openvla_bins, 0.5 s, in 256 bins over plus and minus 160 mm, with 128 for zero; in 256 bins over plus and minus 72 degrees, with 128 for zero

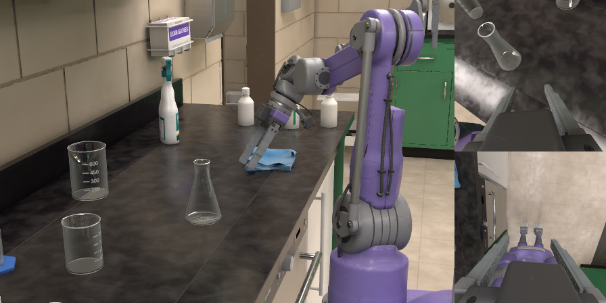R 511 -241 1501, 2 96 29, 96 7 -28, 80. L 49 23 1585, -51 86 3, -26 -19 95, 55. Camera 578, -2 -96 -29

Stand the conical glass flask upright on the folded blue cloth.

128 128 128 128 128 128 255 98 134 70 129 109 142 211
